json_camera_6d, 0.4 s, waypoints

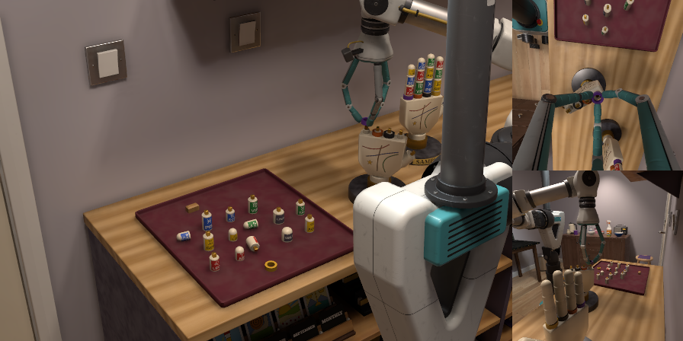R 250 -117 1571, 0 87 49, -18 -49 86, 19, tips 0 -16 199, 14 8 199, -13 7 199. Base. Camera 873, -1 -87 -49
{"arm": {"position": [0.250, -0.117, 1.571], "rotation": [-0.984, 0.087, -0.154, -0.177, -0.487, 0.855], "gripper": 0.019, "thumb": [0.000, -0.016, 0.199], "index": [0.014, 0.008, 0.199], "middle": [-0.013, 0.007, 0.199]}, "base": [0.000, 0.000, 0.000]}

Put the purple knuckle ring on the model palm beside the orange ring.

{"arm": {"position": [0.250, -0.097, 1.581], "rotation": [-0.985, 0.086, -0.153, -0.175, -0.487, 0.856], "gripper": 0.004, "thumb": [0.000, -0.007, 0.196], "index": [0.001, 0.000, 0.194], "middle": [0.000, 0.000, 0.194]}, "base": [0.000, 0.000, 0.000]}
